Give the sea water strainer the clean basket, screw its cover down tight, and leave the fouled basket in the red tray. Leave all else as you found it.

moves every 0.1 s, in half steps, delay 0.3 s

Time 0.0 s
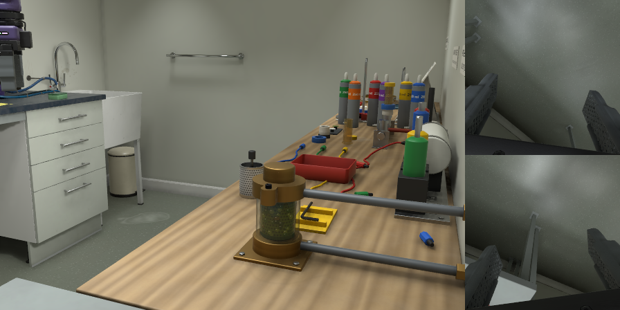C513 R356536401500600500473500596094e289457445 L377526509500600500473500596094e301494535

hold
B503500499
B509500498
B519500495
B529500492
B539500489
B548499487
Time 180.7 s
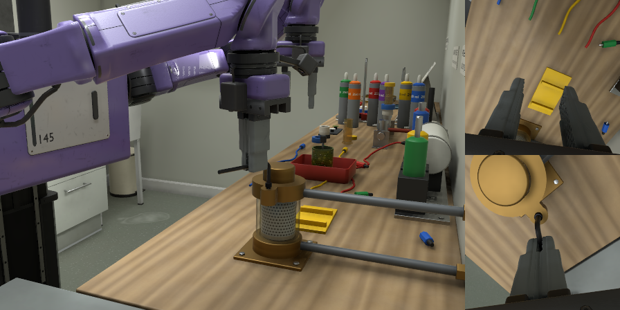C513 R508546409503600503563500423004e433512373 L534533490500600500599500486041e503509562

R492500515500572500500e493478498
R490502525500614500500e491460502
R492502533500642500500e494448511
R499502538500658500500e498438523
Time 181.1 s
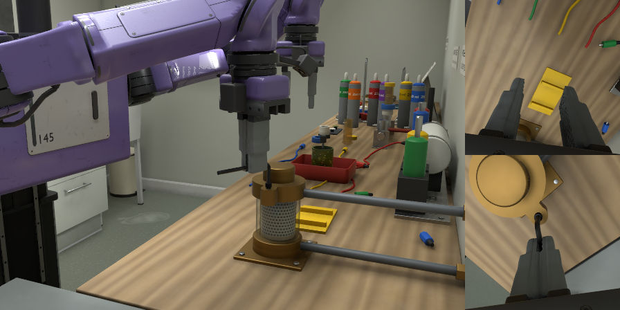C513 R508546409503600503559500419004e433511373 L534533490500600500599500486041e503509562

R506502540500666500500e505436533
R514502538500670500500e510436545
R522502534502672499500e515438553
R529502528502672499500e519444561
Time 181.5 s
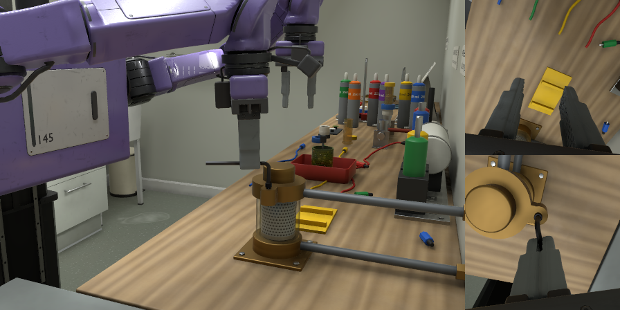C513 R507546414504600499492500400004e432505374 L534533490500600500599500486041e503509562

R534502521502672499500e522452565
R540502513502672499500e522460568
R541502504500672500500e524468570
R541502496499672498500e521476567
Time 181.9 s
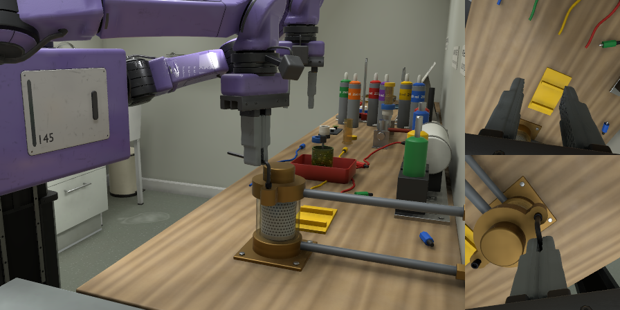C513 R510546419502600497418499443004e433495381 L534533490500600500599500486041e503509562

R539502487499672498500e520484562
R536502477499672498500e516490552
R529500469499672498500e514494543
R522500465499672498500e508492533
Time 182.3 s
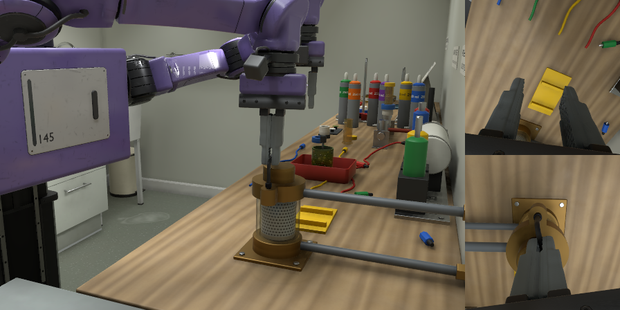C513 R516546420498600497404499529004e437489392 L534533490500600500599500486041e503509562

R514500461499672498500e503490524
R504500459499672498500e496484514
R496500459498672501500e487478509
R486500462498672501500e480466504
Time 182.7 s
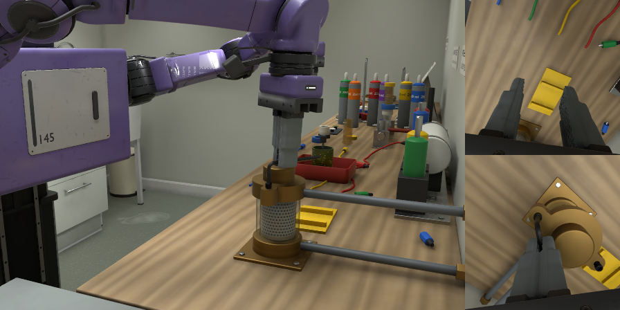C513 R520546416496600499462499593004e440488399 L534533490500600500599500486041e503509562

R478500466498672501500e474458504
R471500472498672501500
R465500478500670503500
R460502487501670502500
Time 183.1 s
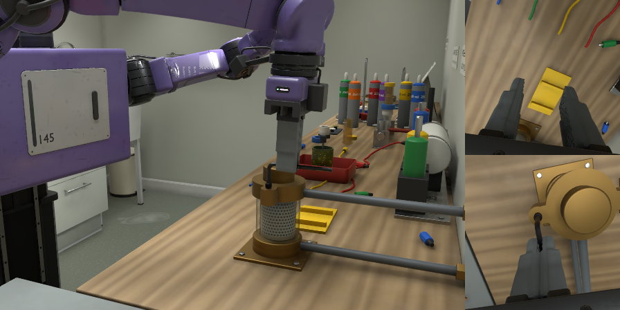C513 R520546410497600502549499587004e438485401 L534533490500600500599500486041e503509562

R459502496501672502500
R457500506500672503500
R461500513500668503500e466452561
R468500518500650503500e473462561
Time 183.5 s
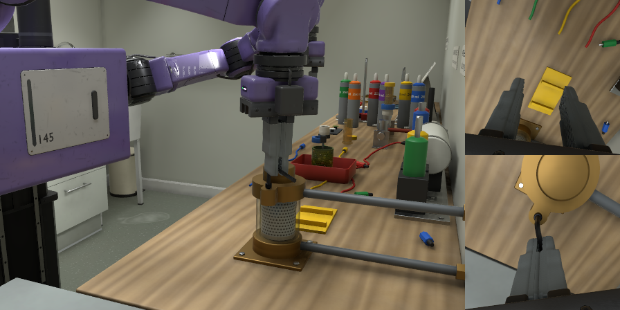C513 R515546406500600504598499518004e433477403 L534533490500600500599500486041e503509562

R476500518501624502500e479474552
R485494516501582502500e486484539
R492488509500542500500e490490519
R500486500500498500500
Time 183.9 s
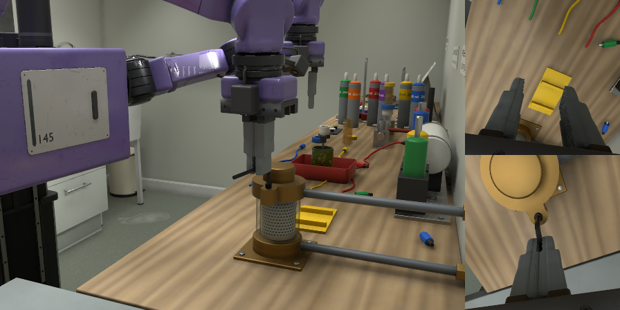C513 R509546407503600503578500438004e428469411 L534533490500600500599500486041e503509562

R506488495500460500500
R515492487500416500500
R524498482500378500500
R532500482500354500500
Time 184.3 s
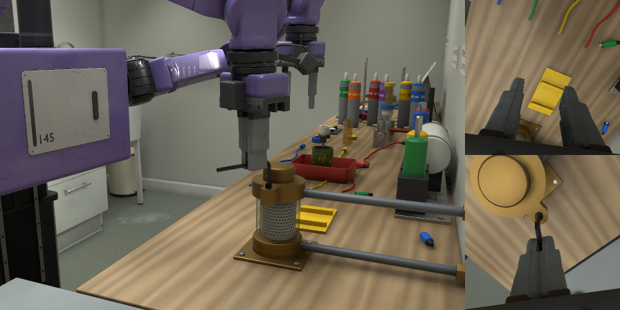C513 R508545409503600502562500422004e426467415 L534533490500600500599500486041e503509562

R536500487500342500500
R537500494500338500500
R538500504502336499500e538558462
R535500512502336499500e539558471
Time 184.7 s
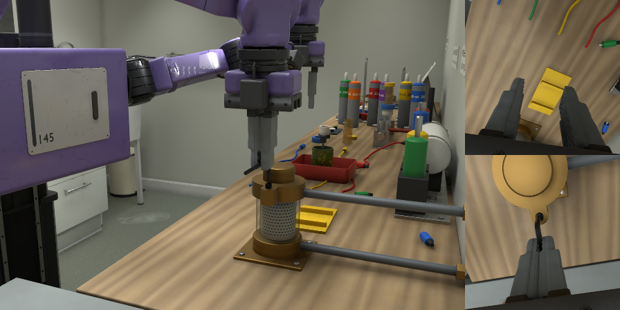C513 R512544407501600504596500470004e428470409 L534533490500600500599500486041e503509562

R533500519502336499500e537556481
R527500525500336500500e532550491
R521500530499334498500e529542496
R512500535499334498500e521530497
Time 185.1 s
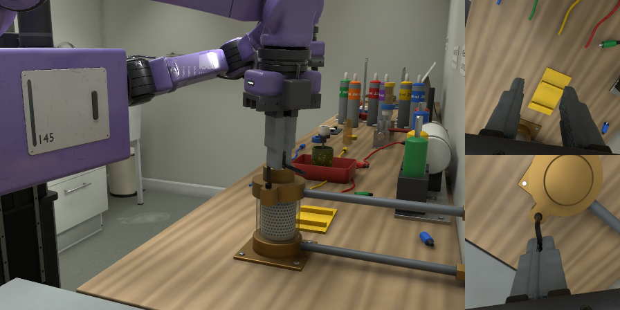C513 R517544407498600504585500552004e434479402 L534533490500600500599500486041e503509562

R506500537500334500500e512524495
R496500538500334500500e506516489
R489500536500336500500e500510482
R482500534500336500500e492506470
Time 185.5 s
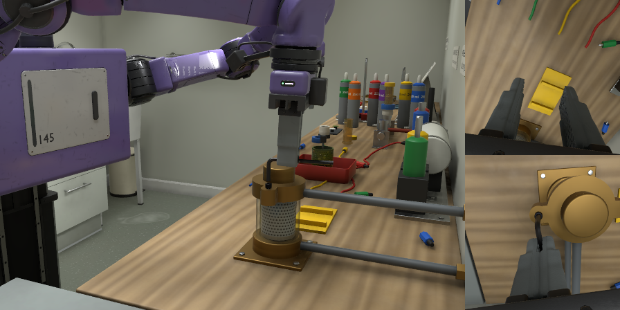C513 R520544412496600501516500599004e439486401 L534533490500600500599500486041e503509562

R475498529500336500500e487504461
R469498522500334500500e484508451
R465498517500334500500e480512443
R463498509500334500500e477520437
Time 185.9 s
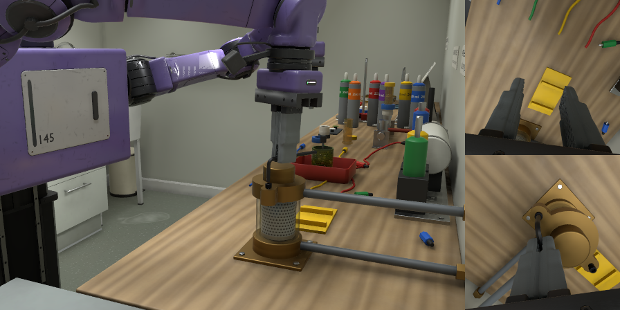C513 R519544417497600497436500577004e439488399 L534533490500600500599500486041e503509562

R462500502500334500500e479528433
R462500490500334500500e478536432
R464500483500334500500e479544433
R471498475500336500500e482554436
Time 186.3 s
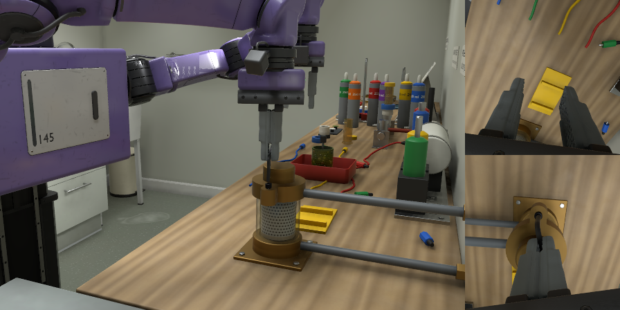C513 R514544420500600496400500502004e436489391 L534533490500600500599500486041e503509562

R475498471500336500500
R483500465500334500500
R488500462500334500500e491564460
R497500460500334500500e498568470
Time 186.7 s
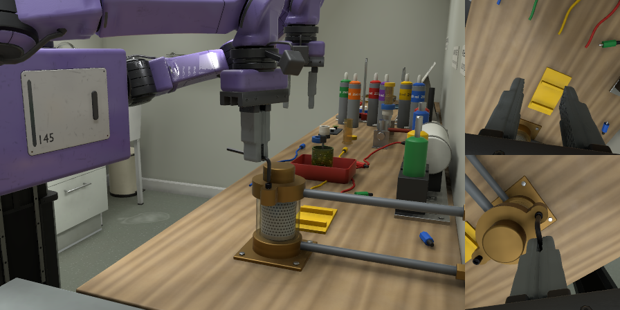C513 R509544418503600498433500426004e433495381 L534533490500600500599500486041e503509562

R504500462500340500500e505566482
R509502468500366500500e510554494
R509504476500398500500
R507506486500438500500
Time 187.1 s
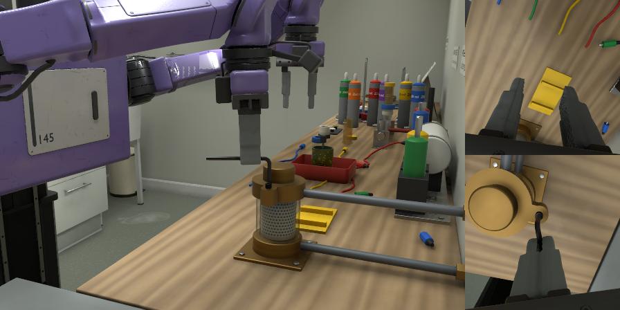C513 R507544412504600501513500401004e432504374 L534533490500600500599500486041e503509562

R503506495
R502508499
R500510500
R500508500499498498500
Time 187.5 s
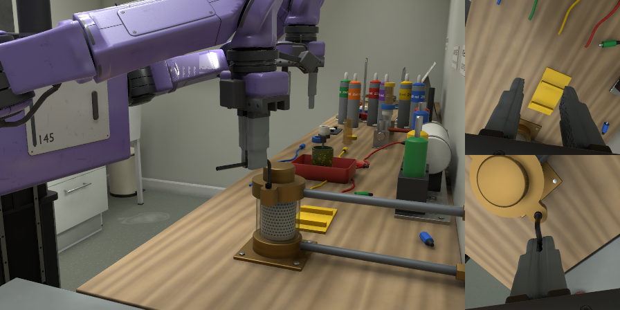C513 R508545409503600503561501421004e433511373 L534533490500600500599500486041e503509562

hold
R500504500
hold
hold
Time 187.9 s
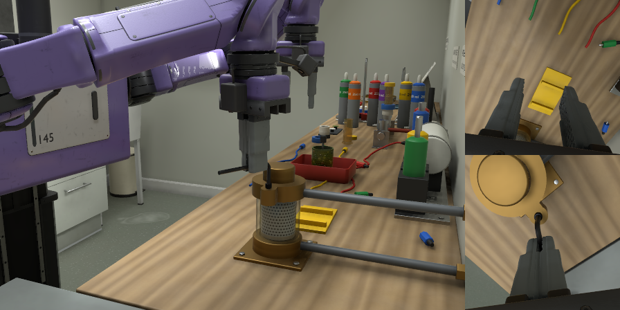C513 R508546409503600503564500423004e433513373 L534533490500600500599500486041e503509562

R495500507500534500500
R492500515501572502500
R490500525501614502500e491458502
R492500533500642500500e496448511
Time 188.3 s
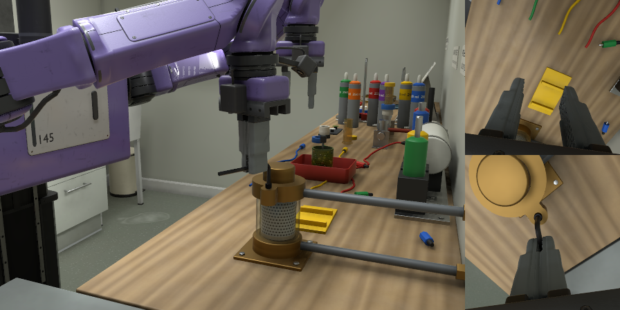C513 R508546409504600502564500423004e433513373 L534533490500600500599500486041e503509562

R499502538500660500500e500442521
R506502540500668500500e505436533
R514502538502670499500e510436542
R522502534502672499500e513438552
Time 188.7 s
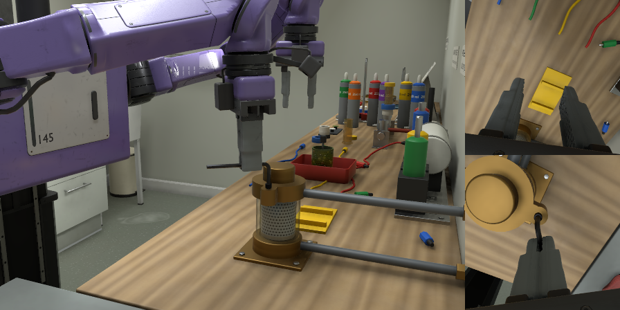C513 R507546412504600500513500401004e432508373 L534533490500600500599500486041e503509562

R529502528502672499500e517444559
R535502522502672499500e521450567
R540502513502672499500e522458568
R541502504500672500500e522466568
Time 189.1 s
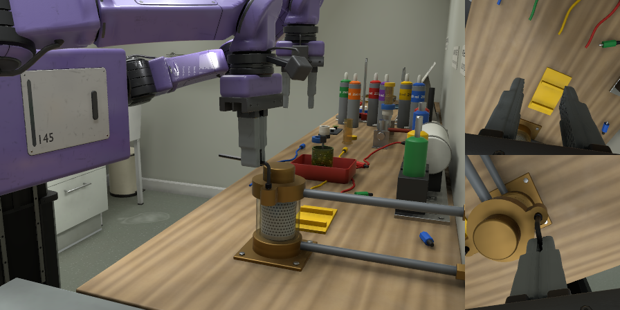C513 R508546418503600497432500427004e433498379 L534533490500600500599500486041e503509562

R540502494499672498500e522476565
R539502487499672498500e520484559
R536502477499672498500e516488552
R530500471499672498500e513492545
